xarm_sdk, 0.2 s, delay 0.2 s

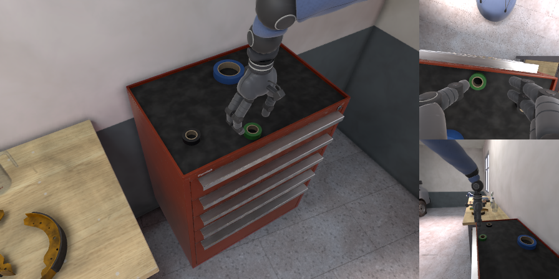R 848 -113 115, -1 0 -100, 8 100 0, 82, tips 0 -53 177, 15 51 178, -15 51 178. Camera 450 366 757, 49 -40 -77, -62 -78 1
arm.set_servo_cartesian([848.1, -112.9, 114.8, 179.8, -0.7, 175.4])
arm.set_gripper_position(456)
arm.move_thumb(0.0, -53.1, 176.8)
arm.move_index(15.2, 51.1, 178.0)
arm.move_middle(-15.2, 51.1, 178.0)

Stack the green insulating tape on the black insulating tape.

arm.set_servo_cartesian([869.0, -150.4, 82.7, 180.1, -0.1, 174.5])
arm.move_thumb(0.0, -53.2, 176.8)
